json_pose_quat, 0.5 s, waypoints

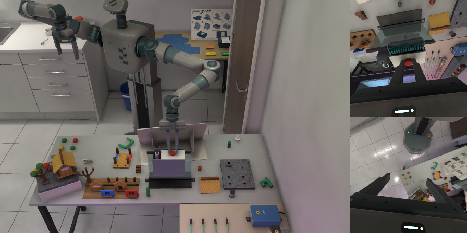R 425 -120 585, 0 0 -100, 0 100 0, 128. L 557 667 285, 43 24 -87, -50 87 0, 28. Base. Camera 1568 1302 1491, -66 -40 -63, -51 86 -2
{"right": {"position": [0.425, -0.120, 0.585], "rotation": [0.001, 0.000, -1.000, -0.001], "gripper": 0.128}, "left": {"position": [0.557, 0.667, 0.285], "rotation": [0.245, -0.249, 0.935, 0.064], "gripper": 0.028}, "base": [0.000, 0.000, 0.000]}

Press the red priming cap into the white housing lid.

{"right": {"position": [0.425, -0.120, 0.584]}, "left": {"position": [0.557, 0.667, 0.287], "rotation": [0.244, -0.249, 0.935, 0.064], "gripper": 0.041}}
